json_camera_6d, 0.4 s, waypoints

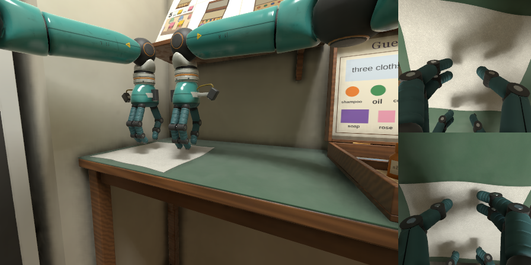R -27 22 427, 2 99 15, -42 15 -89, 38, tips 0 -28 146, 12 27 147, -12 27 147. L -150 11 483, 3 99 15, 42 -14 90, 38, tips 0 28 145, 12 -27 146, -12 -27 147. Base. Head 0 7. Camera 116, 0 -99 -12
{"right": {"position": [-0.027, 0.022, 0.427], "rotation": [0.907, 0.044, -0.420, -0.421, 0.149, -0.895], "gripper": 0.038, "thumb": [0.000, -0.028, 0.146], "index": [0.012, 0.027, 0.147], "middle": [-0.012, 0.027, 0.147]}, "left": {"position": [-0.150, 0.011, 0.483], "rotation": [-0.907, -0.034, 0.420, 0.420, -0.144, 0.896], "gripper": 0.038, "thumb": [0.000, 0.028, 0.145], "index": [0.012, -0.027, 0.146], "middle": [-0.012, -0.027, 0.147]}, "base": [0.000, 0.000, 0.000], "head": [-0.001, 0.119]}

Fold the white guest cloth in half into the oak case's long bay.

{"right": {"position": [-0.040, 0.032, 0.438], "rotation": [0.900, 0.047, -0.433, -0.436, 0.098, -0.895], "gripper": 0.038, "thumb": [0.000, -0.028, 0.146], "index": [0.012, 0.027, 0.147], "middle": [-0.012, 0.027, 0.147]}, "left": {"position": [-0.156, 0.024, 0.500], "rotation": [-0.895, -0.044, 0.445, 0.447, -0.101, 0.889], "gripper": 0.038, "thumb": [0.000, 0.028, 0.145], "index": [0.012, -0.027, 0.146], "middle": [-0.012, -0.027, 0.147]}, "base": [0.000, 0.000, 0.000], "head": [-0.002, 0.120]}
